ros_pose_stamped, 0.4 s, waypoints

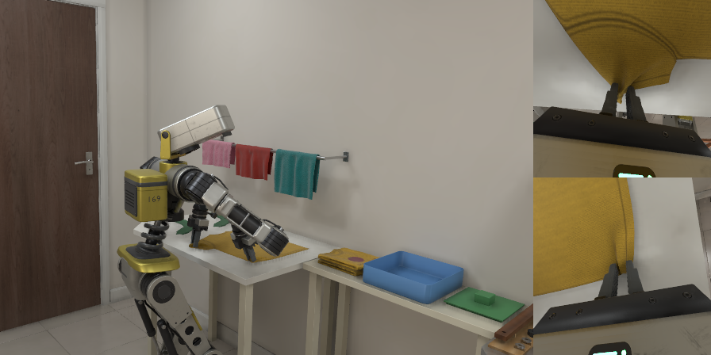R 346 -84 17, 42 7 -91, 16 -99 0, 16. L 225 194 16, -17 0 -98, -1 -100 0, 16. Base. Camera -672 -1644 649, 56 81 -16, 83 -56 4
right_pose: {position: {x: 0.3459, y: -0.0837, z: 0.0168}, orientation: {x: -0.973, y: -0.078, z: -0.216, w: 0.019}}
right_gripper: {position: 0.0159}
left_pose: {position: {x: 0.2249, y: 0.1940, z: 0.0157}, orientation: {x: 0.996, y: -0.007, z: -0.087, w: 0.001}}
left_gripper: {position: 0.0156}
base: {forward: 0.0000, left: 0.0000, turn_left: 0.000}

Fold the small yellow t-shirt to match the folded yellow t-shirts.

right_pose: {position: {x: 0.3456, y: -0.0810, z: 0.0129}, orientation: {x: -0.973, y: -0.078, z: -0.216, w: 0.019}}
right_gripper: {position: 0.0071}
left_pose: {position: {x: 0.2247, y: 0.1945, z: 0.0136}, orientation: {x: 0.996, y: -0.007, z: -0.091, w: -0.001}}
left_gripper: {position: 0.0066}
